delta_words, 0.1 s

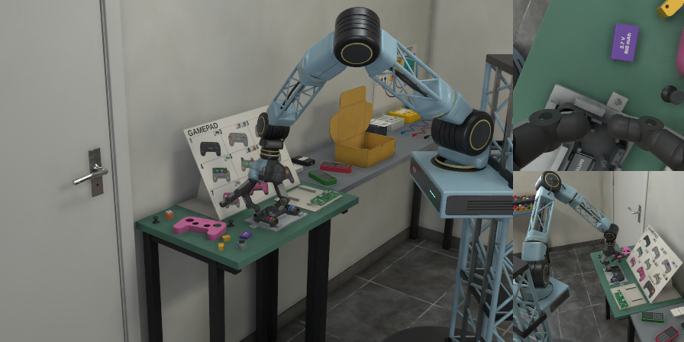R 23 828 1927, -11 99 -12, -96 -8 28, 16, tips 0 -21 158, 30 123 158, 0 18 160, -30 122 159. Camera 1683, 0 34 94, 100 -1 0

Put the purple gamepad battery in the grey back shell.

R left 17 near 24 tipaway 3 ccw 24 tipright 1 open 1i500502498m500499500r500503497
